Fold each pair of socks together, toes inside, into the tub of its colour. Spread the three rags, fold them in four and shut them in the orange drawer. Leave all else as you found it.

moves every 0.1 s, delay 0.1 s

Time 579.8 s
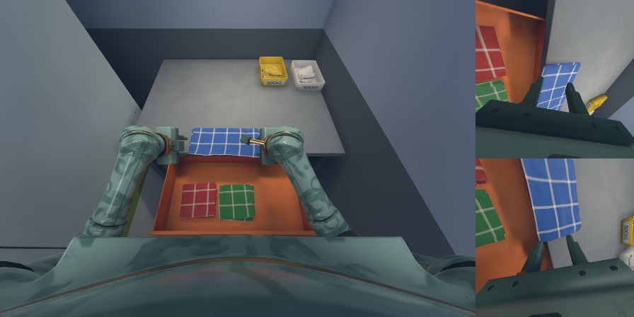C560 R522626336482582554496445583044e569614252 L454625335516582554503445583044e418611245 E500560

R497501512496487493500 L502493505498512510500
R497501514496487493500 L502494504498512510500
R496500515496486494500 L502494504497512510500
R495500517495486494503 L503495504497512510503
R494500519495487493500 L504495504497512510500
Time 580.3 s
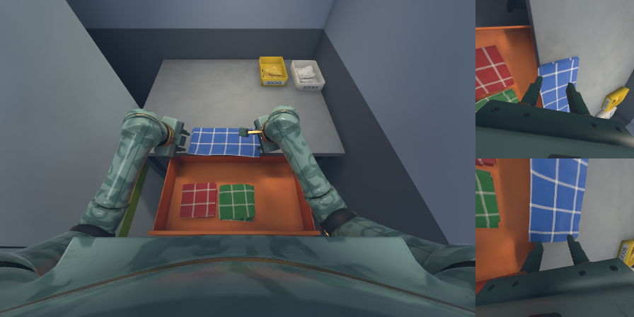C560 R520626344480589542469454583051e568610265 L455621338512587547530452582050e417608255 E500560

R493500521496487493500 L505496503497512509500
R493500523496487494500 L505496503497512509500
R493501524496487494504 L506497503498512510504
R492500525496486494500 L506497503498512510500
R492500527496486494500 L506498503498512510500
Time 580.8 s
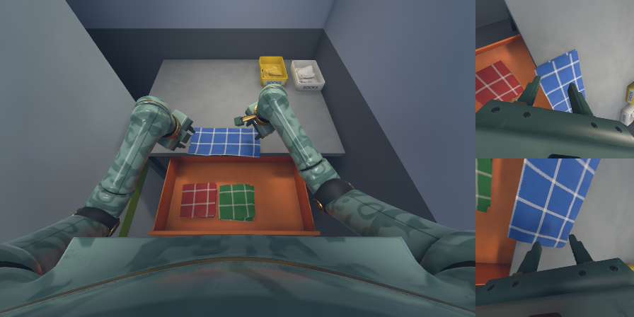C560 R516627356483594530444466575054e565601280 L458620340505591541555463575054e418605264 E500560

R491500529496487494500 L506499502497512510500
R493500523497490495500 L505499501498509507500
R496499511 L503499500499504503500
R499499502
hold
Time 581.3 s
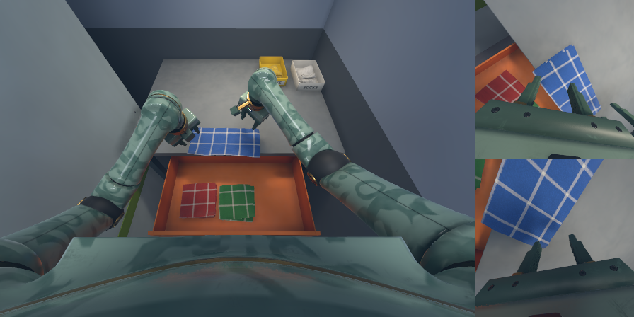C560 R513627366487597522429475566054e559589293 L460620341500593537570474567054e421603270 E500560

L500499500500500500500
hold
R501500500 L501499500
R502500499 L502499500 B500500502
R504499499 L503500501500501500500 B500499504
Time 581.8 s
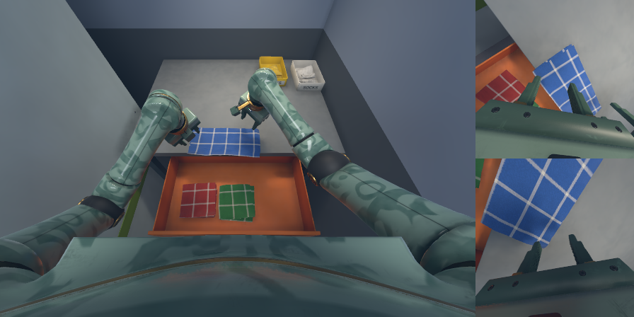C560 R513627366487596523430474566054e559589293 L460619341500593537570474567054e421603270 E500560

R505499499500501500500 L504500502 B500499506
R507499499500502500500 L506499502500502500500 B500499508
R509500499500502500500 L507499502500502500500 B499499510
R510500499500502499500 L508500503500502500500 B499498512
R512500498500503500500 L510500504500503500500 B500498513
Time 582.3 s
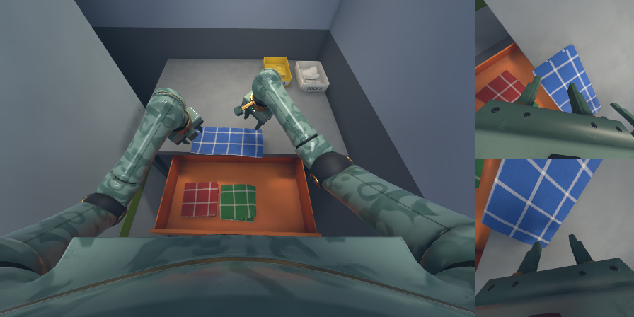C560 R517627366487596523431474568054e561590292 L463619342501593537572474565054e423602272 E500560

R514499498500503500500 L512499504500503500500 B500498514
R516500499500504500500 L513500505500503500500 B499498516
R515499498500504500500 L513500504501504500500 B499497518
R517499497500504500500 L514499504501504500500 B500497520
R518500497500504500500 L515499505500504500500 B500497521
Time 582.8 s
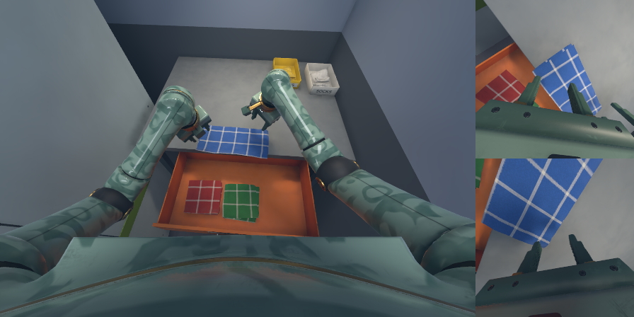C560 R524627365489596524436474572054e565592290 L470619345503593537576474560054e426602275 E500560

R519500497500504500500 L517499506500505499500 B499497521
R520499496500504500500 L517499505500505499500 B499497522
R520499495500505500500 L517499504500505500500 B499497523
R521500495500505499500 L518500504500505500500 B499496525
R521500495500505499500 L519500505500505500500 B499496525
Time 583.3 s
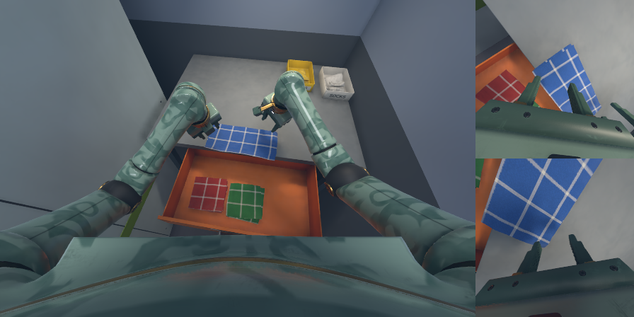C560 R535627364491596525442474577054e571595287 L478619348506593537580474553054e431600279 E500560

R522499494500505500500 L519499504500504500500 B500496525
R521499494500505500500e509506492 L519499503500505500500 B500497525
R521500494500505500500 L519499503501505500500 B499496525
R521500493500505500500 L519499503501505500500 B499496524
R521499492500505500500 L519499502500505500500 B499496524
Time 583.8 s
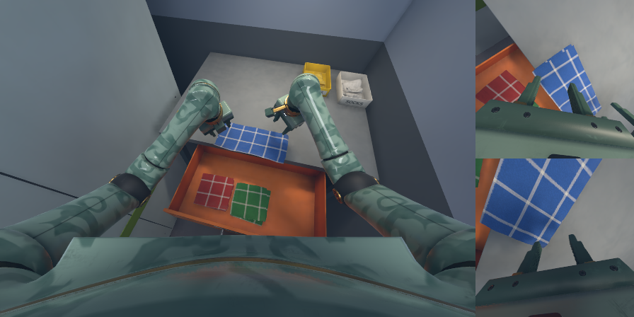C560 R546627361493596526449474582054e577597283 L489619350509593536585474546054e438598282 E500560

R520500493499505500500 L519499503500505500500 B499497524
R518500493499504500500 L517500503500504499500 B499497523
R518499492500504499500 L517500501500504499500 B500497522
R517499492500504499500 L517499500500504500500 B500497521
R517500493500504500500 L516499501500504500500 B499497520
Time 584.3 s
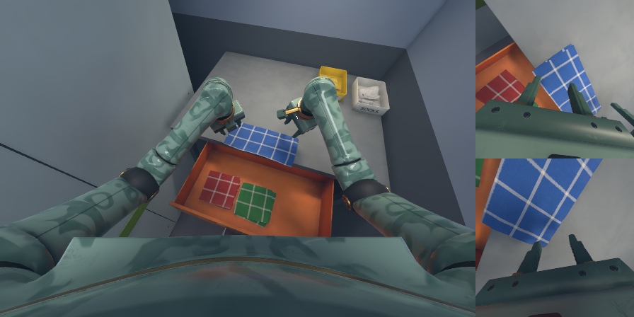C560 R556627357496596526456475586054e583599279 L498619351512593535588474539054e443596285 E500560

R515500493500504500500 L514499501500504500500 B499497519
R514499493500503500500 L513499500500504500500 B499498517
R512499494500503500500 L512499500501503500500 B500498515
R510499495500503500500 L510500500500503500500 B500498514
R509499495500503500500 L509500500 B500498513
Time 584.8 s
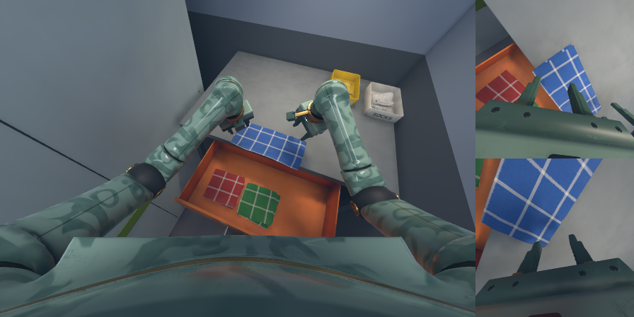C560 R564627354497596526462474589054e588600275 L505619352514593535591474533054e448594287 E500560

R508500495 L509499499500502499500 B499498510
R507500496500501500500 L507499499 B499499508
R506499497500501500500 L505500499500502500500 B500499507
R503499498 L503500500 B500499505
R502500499500501500500 B500499503
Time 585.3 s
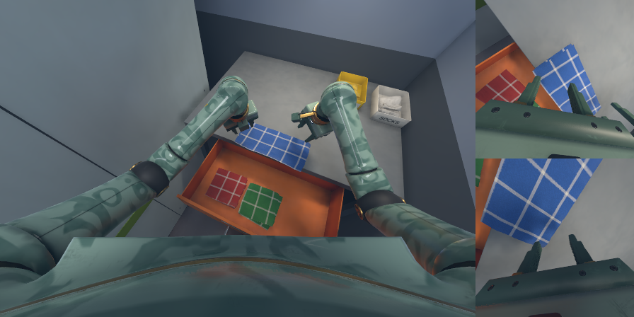C560 R568627352498596526464474590054e590601273 L509619352516593533592474530054e450594288 E500560

hold
L500499499
hold
hold
L501499499500501500500
L509499497500505501500
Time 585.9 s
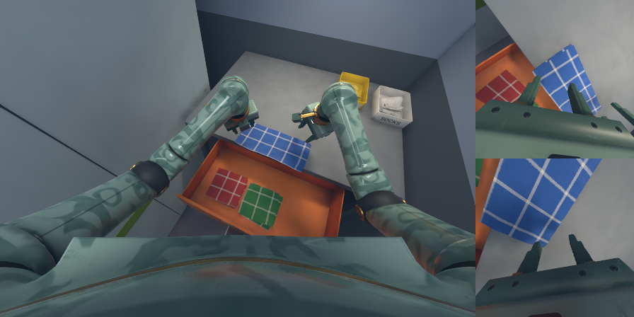C560 R568627352498596526465475590054e590601273 L509619352516593533592474530054e450593288 E500560

L523499492501513503500e505491508
L538499486502523505500e508483514
L545502481502530507500e511477518
L544506478502534510500e513474519
L534510479503533511500e513473518
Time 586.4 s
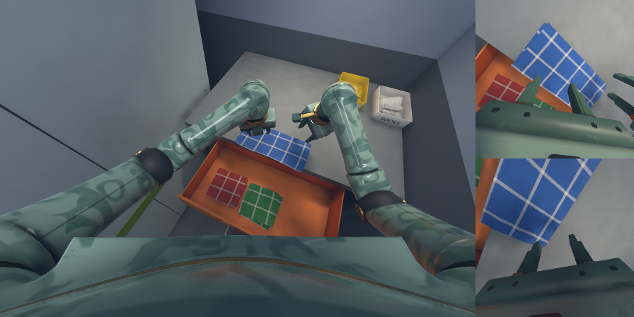C560 R568627352498596526465475590054e590601273 L525620346519594529598482494054e454587293 E500560

L523512483503529511500e511474515
L513511489502522510500e509478512
L505508494501514507500e506485508
L501504498500507503500
hold
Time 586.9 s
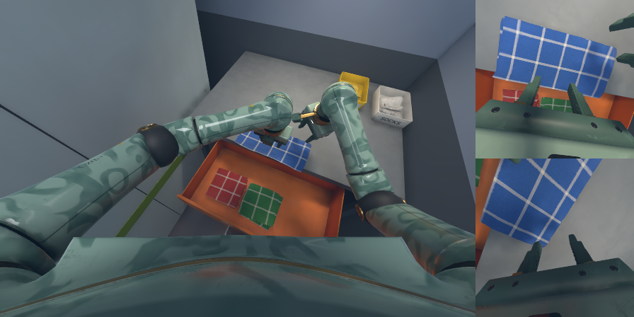C560 R568627352498596526465475590054e590601273 L534626340513596526589500455054e459575300 E500560

L500500499500500500500
hold
hold
R496500502499496499500
R489501507496489498500 L500501500
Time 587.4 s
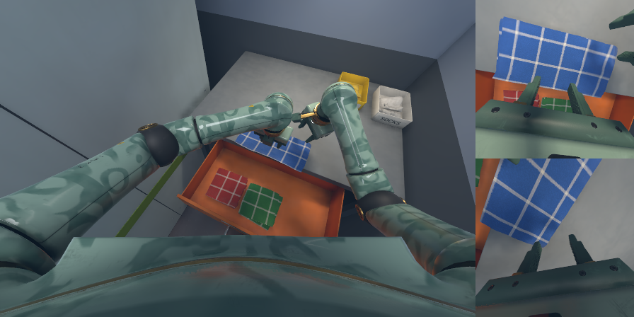C560 R568627352498596526465475590054e590601273 L535626340513596526589500454054e459575300 E500560

R485502510495485498500 L500503500
R484503511494484498500 L500504500
R484503510494483498500 L500504499
R484502510494483498500 L500503499
R484502510495484498500 L500503499
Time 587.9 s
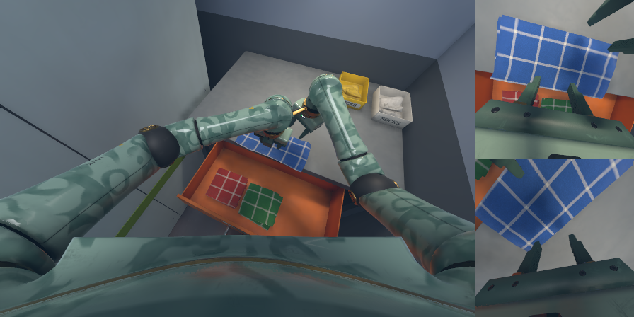C560 R560628357496599516440485578054e586596282 L535628340513596526589500454054e460576300 E500560

R484502510495484498500 L500503500
R484503510495483497500 L500504500
R485502510495483497500 L500504500
R485502510494484498500 L500503499
R485502511494484498500 L500503499
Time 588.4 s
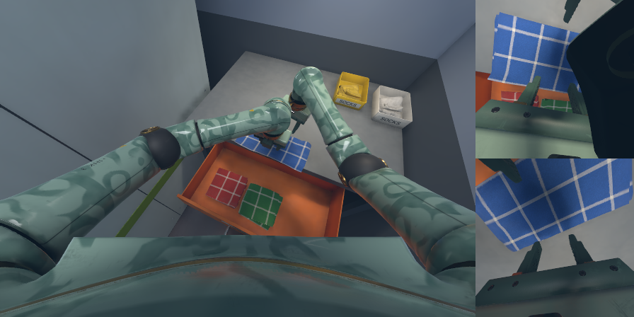C560 R552630363498600505418496557054e578589291 L535630340513596526589500454054e460576299 E500560

R489502508496488498500
R494500503
L500500499
hold
hold
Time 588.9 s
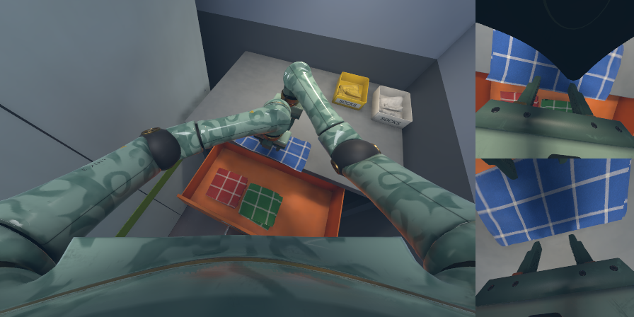C560 R548631366500600500411500546054e572583297 L535631340513596526589500454054e460577299 E500560

hold
R497515497500499500500 L501513498500499500500
R494528495500498500500 L503525496
R495527495 L503524497500499500500
R498515499 L501514499
R500508500 L500508499
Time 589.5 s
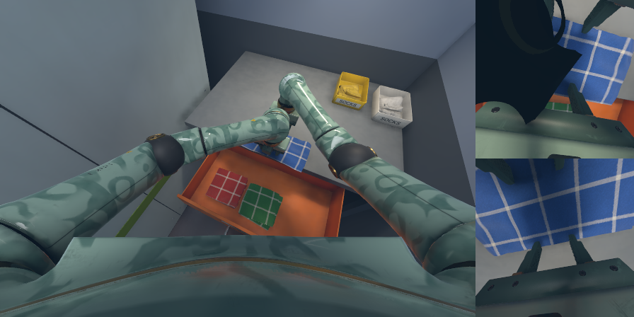C560 R546639364500600500410500544054e571585296 L535638339513596526590500456054e462580296 E500560

R500505499 L499505500
hold
L500501500
hold
hold
R500505499499500499493 L500501500500500500493
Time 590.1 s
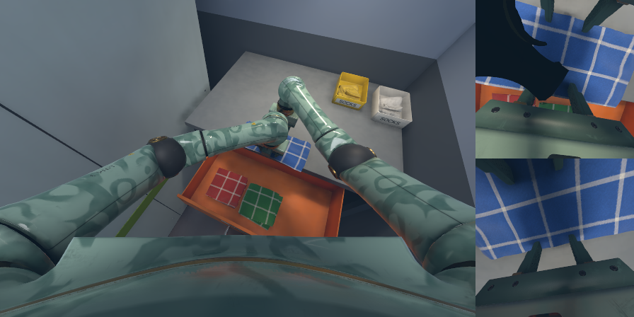C560 R546641365500600501410499544054e571586296 L536641339513596526590500456054e462581296 E500560

hold
hold
hold
R501505498500500500493 L500501500499500500493
hold
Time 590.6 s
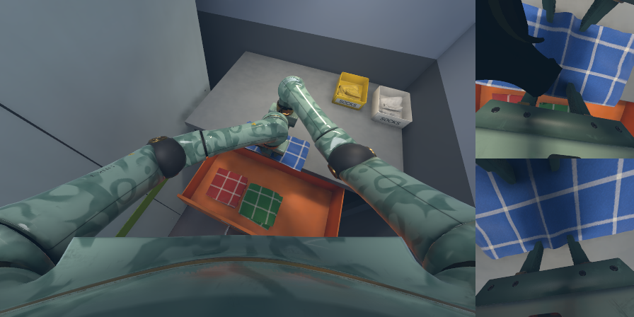C560 R546641365500600500410499544047e571586296 L536640339513596527590500456047e462581296 E500560

R502505498499500499500
hold
R501505499499500499493 L500501501500500500493
hold
R502505498
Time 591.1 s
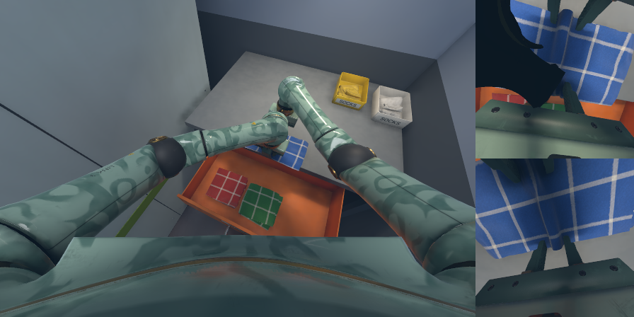C560 R546641365500600501410499544034e571586296 L536640339513596526590500455034e463581296 E500560

hold
R502505498499500499493 L500501500500500500493
hold
hold
hold
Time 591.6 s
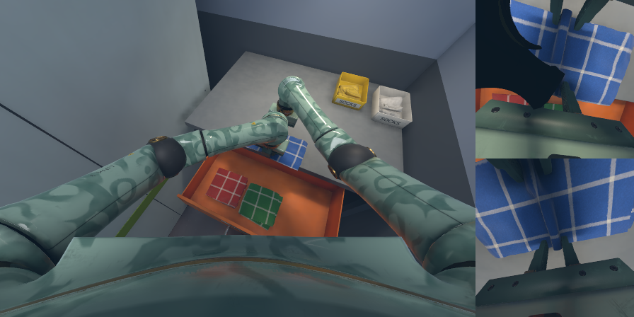C560 R546640365500600501410500544027e571586296 L536640339513596526590500455027e463581296 E500560

R502505499499500500492 L500501500500500500493
hold
hold
R501505499500500499500
R501505499500500499493 L500501500500499500492
hold
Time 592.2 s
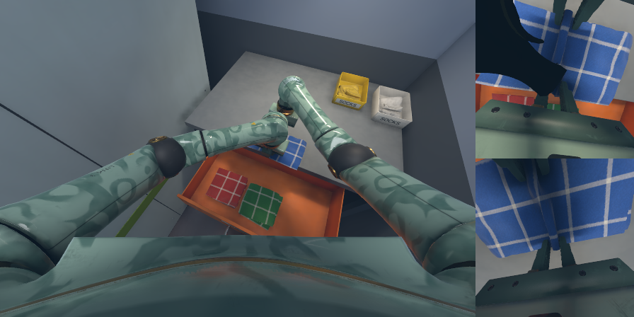C560 R546641365499600500410499544020e571586296 L536640339513596526589500455020e462581296 E500560

hold
hold
R502505498499501499493 L500501500499500500494
R502505498499501499493
R502505499500500500497
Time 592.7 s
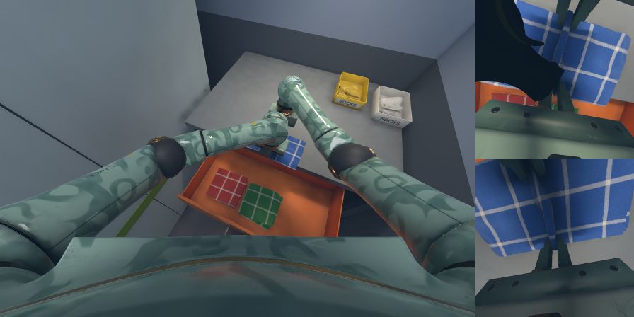C560 R546641365500600500410500544012e571586296 L536640339513596526590500456011e462581296 E500560

hold
R502505498499500499494 L500501500500500501494
R501505498499500499500
R501505499 L499501500500500500495
L499501500500500500495
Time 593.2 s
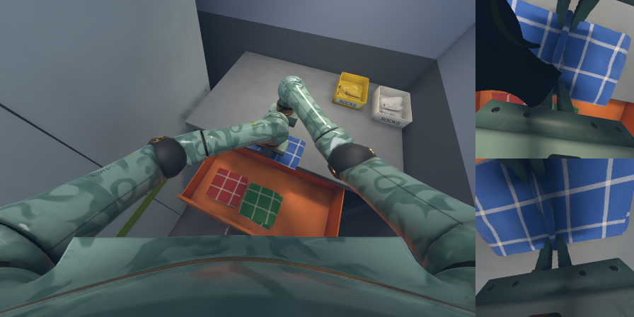C560 R546641365500600500410500544011e571586296 L536640339513596526590500456009e463580296 E500560

R501504499 L500501501500500500495
R502503499 L500500501
R502501499 L500498500
R501499499 L500497500
R501498499 L500496500
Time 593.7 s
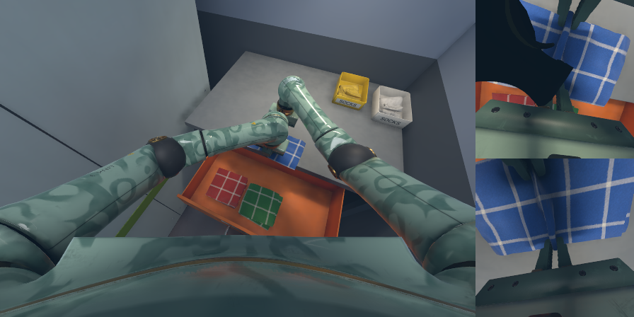C560 R546640365500600500410500544011e571586296 L536640339513596526590500456004e462580296 E500560

R501498499
hold
hold
L500499499500500500490
hold
hold
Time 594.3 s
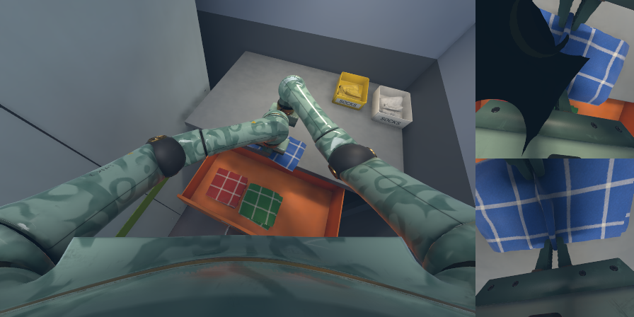C560 R546640364500600500410500544011e571586296 L536639339513596526590500456004e462580296 E500560

hold
hold
hold
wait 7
R498498500500500500510
R497498501500500500513
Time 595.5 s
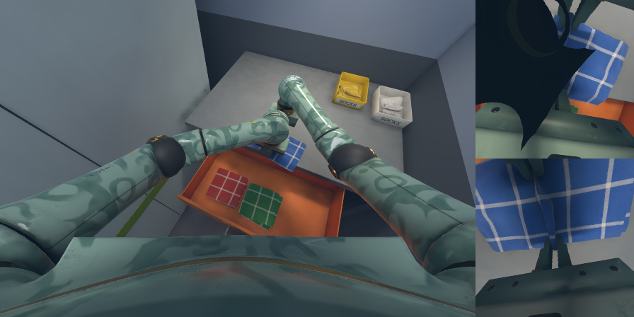C560 R546640364500600500410500544011e571586296 L536639339513596526590500456003e462580296 E500560

R496498501
R497499501
R498501501
R499504500
R499505500
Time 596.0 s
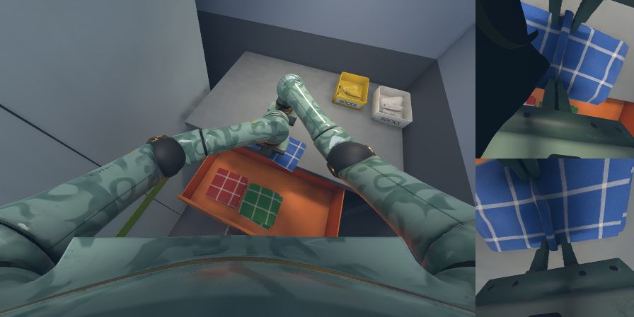C560 R545640365500600500410500544024e570585296 L536639339513596526590500456003e462580296 E500560

R500504499
R500504499
hold
R501504499
R502504498500500500495
hold
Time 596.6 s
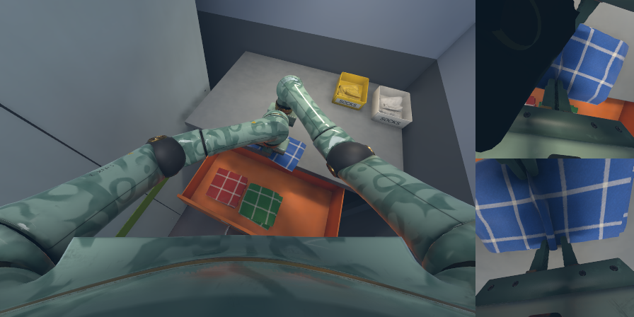C560 R545640365500600500410500544024e570585297 L536639339513596526590500456003e462580296 E500560

R503504498500500499492
R504504497
R504504497499501500496
R504504497
R504503497499500499493
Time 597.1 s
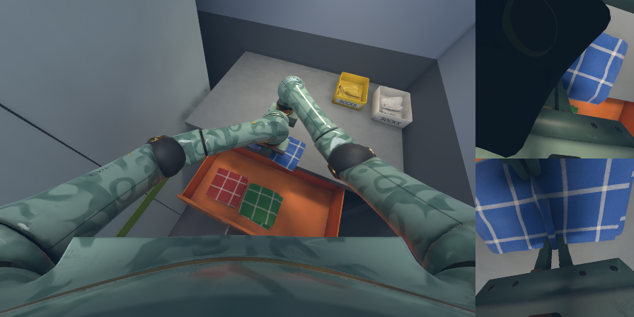C560 R546640365499600500410499544013e571586296 L536639339513596526590500456003e462580296 E500560

R504503497500500499493
R503502498500500499494
R503501498500500500494
R502501498500500500495
R502500499
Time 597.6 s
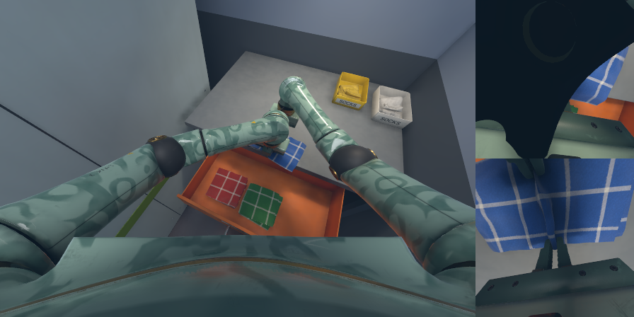C560 R547640364499600501410499544011e572586295 L536639339513596526590500456003e462580296 E500560

R501499499
R500498499
R500498499
hold
hold
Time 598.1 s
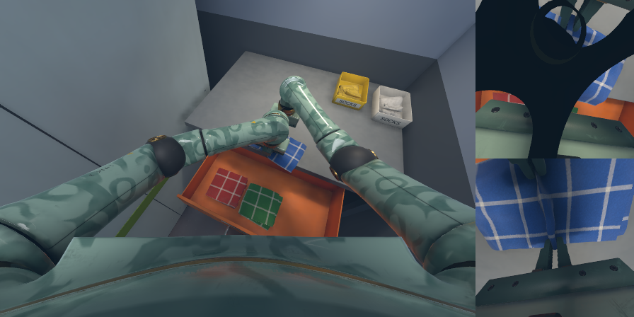C560 R547640364500600500410500544011e572586295 L536639339513596526590500456003e462580296 E500560

hold
hold
hold
R499499500
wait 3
R498497500500500500510
R497495501500500500519
R495494502
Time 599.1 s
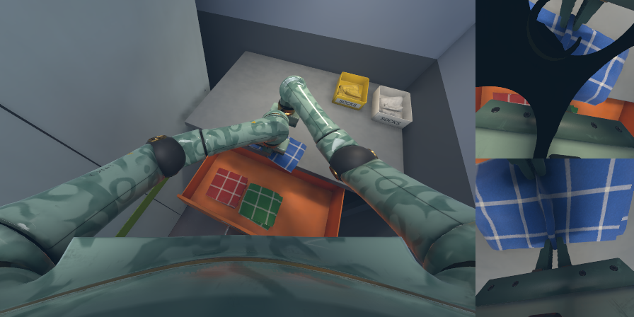C560 R547639364500600500410500544020e572586295 L536639339513596526590500456003e462580296 E500560

R494496503500500500510
R493499503
R494500502
R497500501
R499500500
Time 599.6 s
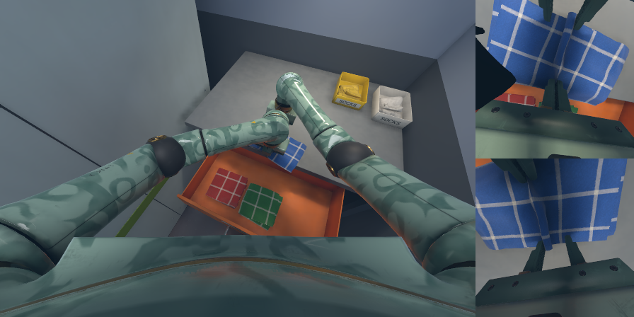C560 R544638365500600500410500544040e569584297 L536639339513596526590500456003e462580296 E500560

hold
hold
R502500499500500500493
R504500498500500500485
R505500497
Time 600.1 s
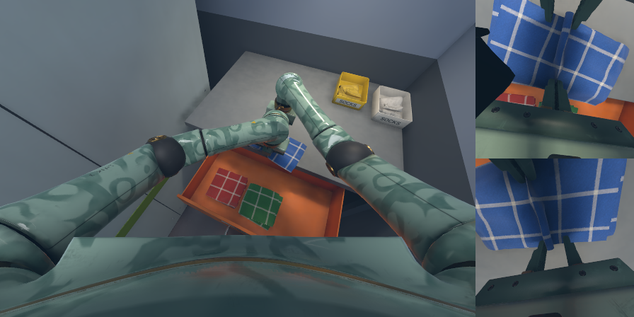C560 R544638365500600500410500544025e569584297 L536639339513596526590500456003e462580296 E500560

R503501498
R501504499
R500506499
R500506499
R500505500
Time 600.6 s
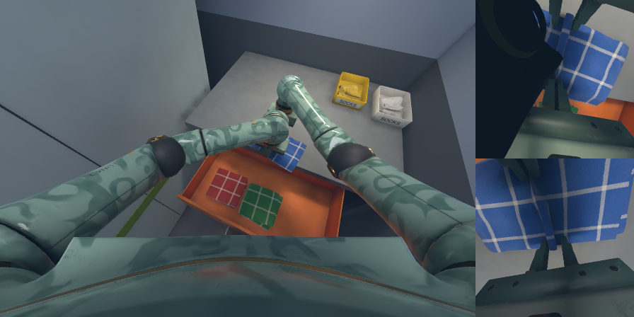C560 R545640365500600500410500544025e570585296 L536639339513596526590500456003e462580296 E500560

hold
R500504499
R501504499 L500500501
R502504499499500500497
R502504498
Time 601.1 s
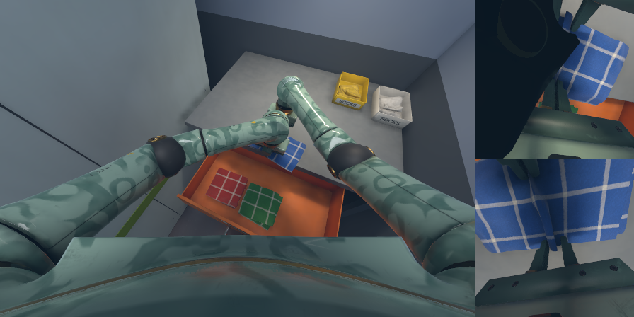C560 R545641365499600501410499544025e570585296 L536639339513596526590500456003e462580296 E500560

R502504498500500499496
R503504498
R503504498500500499496
R503504498
R504504498499500500497 L500500500
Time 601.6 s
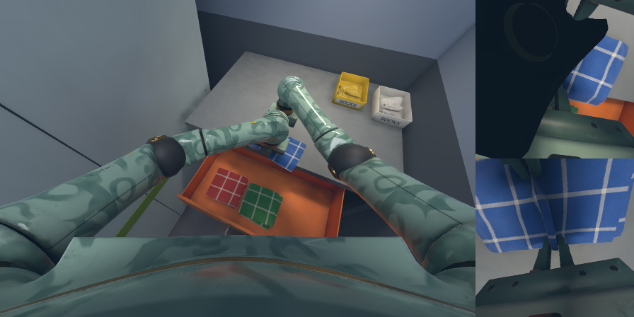C560 R546640365500600501410499544016e571586296 L536639339513596526590500456003e462580296 E500560

R504504497
R504504497499501499496
R503503497
R503503498500500499494
R503502498
